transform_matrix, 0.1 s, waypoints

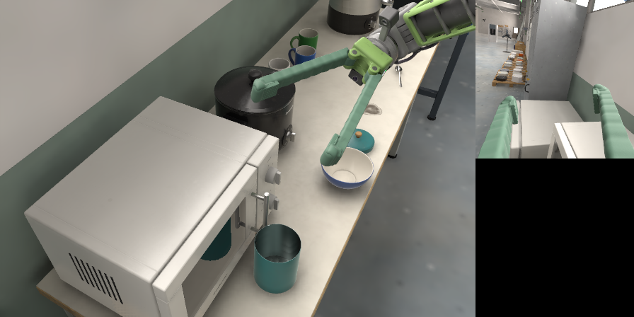R 481 358 510, -47 87 -14, 82 49 31, 136. Camera -12 581 949, 70 -18 -69, -27 -96 -1
matrix: -0.336 0.817 -0.468 0.481 -0.032 0.487 0.873 0.358 0.941 0.309 -0.137 0.510; gripper: 0.136

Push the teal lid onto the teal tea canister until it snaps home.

matrix: -0.298 0.882 -0.364 0.505 0.048 0.395 0.917 0.329 0.953 0.256 -0.160 0.484; gripper: 0.131
